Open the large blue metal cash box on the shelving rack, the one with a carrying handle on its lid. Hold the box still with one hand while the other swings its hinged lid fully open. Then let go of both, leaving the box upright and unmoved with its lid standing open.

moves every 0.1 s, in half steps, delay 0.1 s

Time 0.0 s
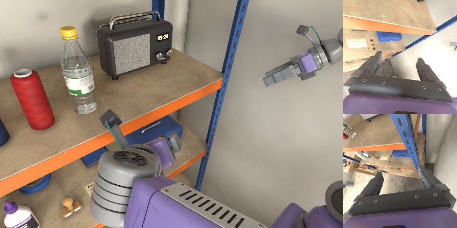C539 R576584401426565518544527586094e651552323 L493593333512557581589457517094e548554244

hold
R497504499 L500504500
R493512498502496499497 L501508502499502503496
R484524495503492497500 L503518503498504507500
R473538494505490496494 L506528504498508511495
R464552493509488495500 L506538506494510515500
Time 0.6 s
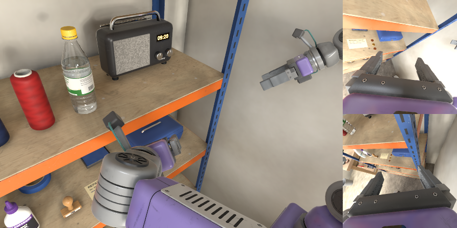C539 R573589400426566516541524588090e651552325 L493596333512559580591461515085e547554244

R454566490511484494494 L506548506494512519493
R445578487510480492500 L509558508495516523500
R440588485512478492496 L510564509494518525494
R436592486514476491500 L510566511492518526500
R436592486514476491496 L510568509492516526494
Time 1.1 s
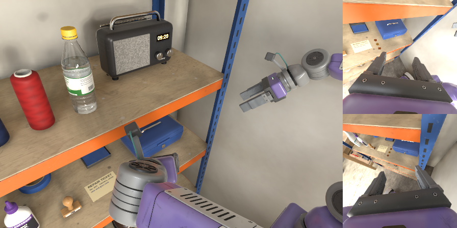C539 R558610397429570510525512596080e648552336 L496612336510566575598482503072e545554245

R438592485514476491500 L510568509492516526500
R437592483514476491496 L510568509492518526494
R437590488512478492500 L510566509492518526500
R437588490512480492497 L510568509492518526494
R441584493513486495500 L510566509492518526500
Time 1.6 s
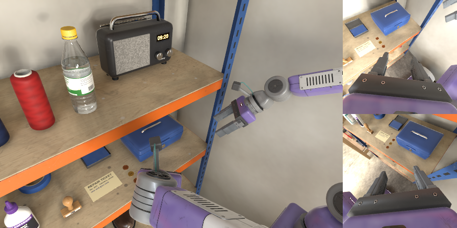C539 R540637393434575504503498600069e638557358 L499632338504573568599508485054e541554249

R446576495515492499500 L510568509492518526494
R450568502515500506500 L508566510492516526500
R455560509514508510500 L505564513494516525496
R459552516513516514500 L499560522495516523500
R461544522513522519497 L491558530496516520500
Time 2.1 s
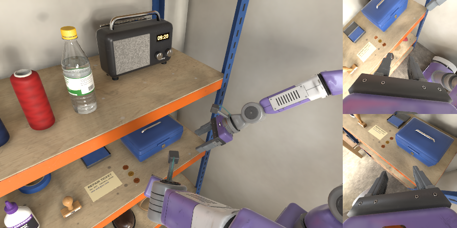C539 R528652394430570514507486599069e624563370 L500647342498577563592526471044e534555257

R464540525512526521500 L480554541498516518500
R467536526512530523500 L471550550501516515497
R467536526514530523500 L463544559502516512500
R467536526514530523500e431544528 L457542565503516509500
R469536525514528523500 L452540571504516507500
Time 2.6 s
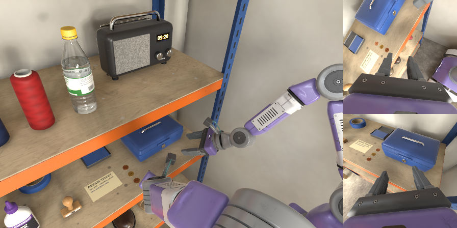C539 R519663401425552540535479591066e609573378 L492660356498577564582538458041e518562272

R469534525514528523500 L451538574504516507500
R469536527514530523500 L451538574504516507500
R470536525514530523500 L453538573504514507497
R472534524514528523497 L454536569504514507500
R475530521512524521500 L458532563504514507500
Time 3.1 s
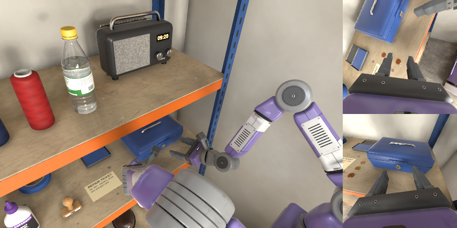C539 R510673408431529567563479575066e590591384 L478672377503574567572544447041e505577288

R480526515510520518500 L463528553504510507500
R483520512509518514500 L470524542504508505500
R489514510506514511500 L479516530503506503500
R492510507504508507500 L486510522501504504500
R497506503503504503500 L493506511501502502500
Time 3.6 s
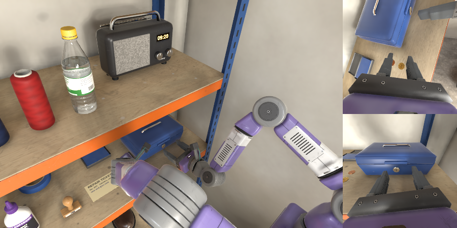C539 R507677411437518576574482565063e580604384 L472677386505573568567548444038e501587297

L497502503
R500500500
hold
hold
R496500506 L500500506
R489502512 L501502515498500501500
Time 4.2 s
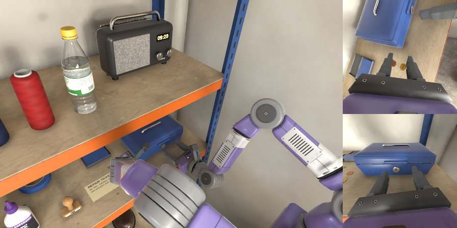C539 R506678411438517576574482565063e580605384 L471677387505573568567548444038e501588297

R483506518 L502506525494500502500
R480506522 L501506535492500501500
R479504520 L500504532494500500500
R486502513 L501502521496500501500
R489500504 L501502510498500501500
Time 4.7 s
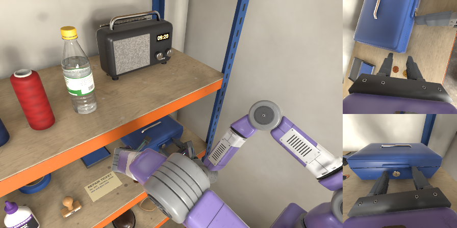C539 R501679416438517576574481564063e579607384 L472678394504576564567546441038e505590306

R489498498 L506502506
R490498495 L506506504
L507510502
R494498494 L508514504
R492496494 L510514505
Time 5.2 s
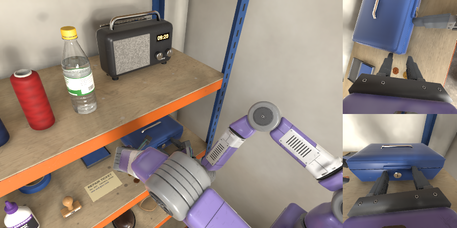C539 R500679416439517577575482564064e578608384 L472679394503576564567546442039e505590307

R491496492 L512516504
R491494492 L515520506
L516520505
R491492492
hold
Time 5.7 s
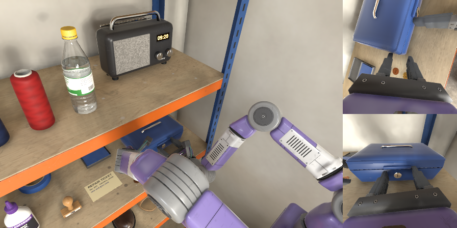C539 R500678416439518577575482564064e578608384 L472680394502575566567548443039e504591306

R491494492
hold
R491492492
R491488492
R491482492e497484491
R491482492
R491482492 L514520504
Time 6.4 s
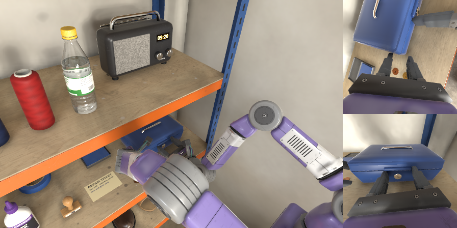C539 R500677416439518577575482564064e578605383 L472680394502575566567548443039e504591306

R491480492
R491480492
R491484492
R491486492
hold
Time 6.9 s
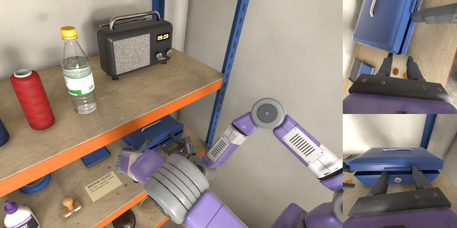C539 R500673416439517577575481564064e579603383 L472680394502575566567548443039e504591306

hold
R491496492
R492488494 L512510504
R490476497 L512500504
R489454504503496503500 L510498505
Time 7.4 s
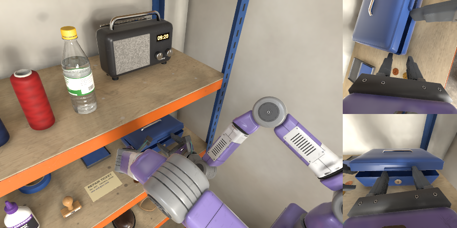C539 R500671416438518577575481564064e580601382 L472679395503576565567547443039e504590306

R487436511506496506500 L508498504
R484424522507498508500 L505502502
R481422532510498509500 L503506501
R477424539510498509500 L503510501
R473432545510498509500
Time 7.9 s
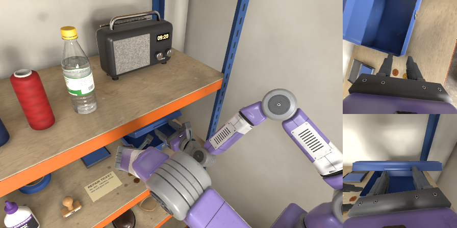C539 R495651423435507576574482565063e585593382 L473679395504576565567546442039e505590307

R467438551510498509500
R461446553509498508500
R458456557509498508500e487514500
R452462558509498508500e478524499
R449472562509498508500e473538501
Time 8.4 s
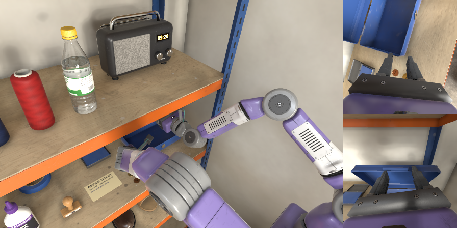C539 R485638436434497575574482564063e583596382 L473679395504576565566547442039e505590307

R447480562509498508500
R448488560
R451494555
R459500546
R466504537
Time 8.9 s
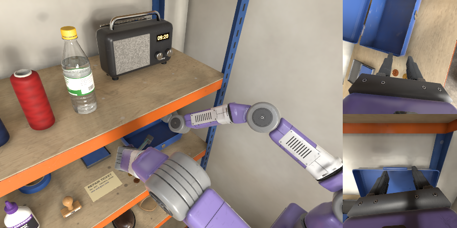C539 R472634451434491574574481564063e575610381 L473679395504576565566547442039e505590307

R476506523
R486506513 L500510500
hold
hold
hold
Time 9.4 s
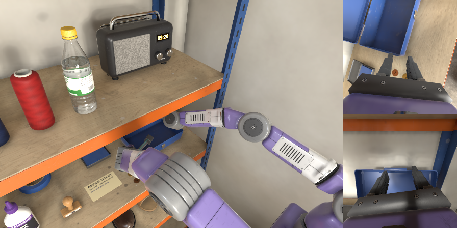C539 R469635455433492574574482564063e572616380 L473679395504576565566547442038e505590307

hold
hold
R497504503
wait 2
R498502501
hold
R500502500500500500504
R506504494 L499508498
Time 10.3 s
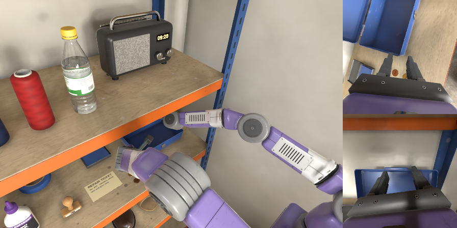C539 R469635455433492574574482564063e571617380 L473679395504576565566547442038e505590307

R514506485500500500513 L499506496497500499506
R526510470 L498502494
R536512458498500501510 L494496489500500500515
R547520446492500503500 L494490483
R553526440486500503505e536444507 L495486479504500499527
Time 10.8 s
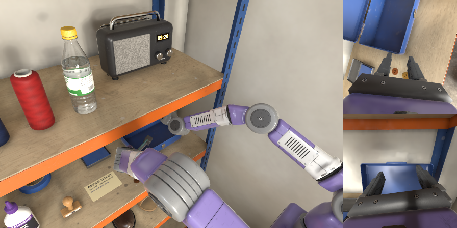C539 R477639446434493574574484565086e578606383 L473678393504576565566546441054e504589305

R556532441480502503500e533448504 L495486472506500500500
R555536443475502502500e533456504 L493490462506500500519
R555538443472502499500 L493490454508500499500
R556536441473502496500 L496490451510500499509
R557530436476502491500 L497490448510500499500
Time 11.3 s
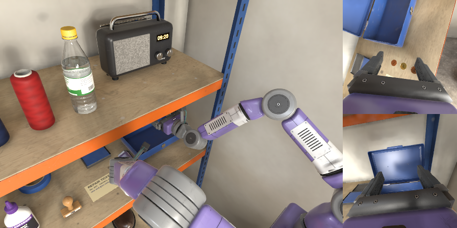C539 R492648430435509575575498566091e587594384 L471675383505571570567550445094e500586292

R559528431478500486500 L495490449510500499500
R560526429480500486500 L495490449512500498500
R561524431480500486500 L498490450510500499500
R555522437482500485500 L497490454510500499500
R547520446485500486500 L497492461508500499500
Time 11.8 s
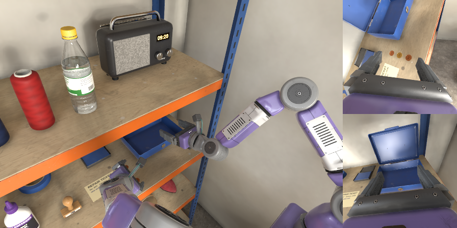C539 R509655411438532571575500566091e596583382 L470672368505563577568555451094e496585276

R533514459488500489500 L497496472506500500500
R519508475494500494500 L499498484
R509506489497500497500 L500498494
hold
R500500500 L500500500
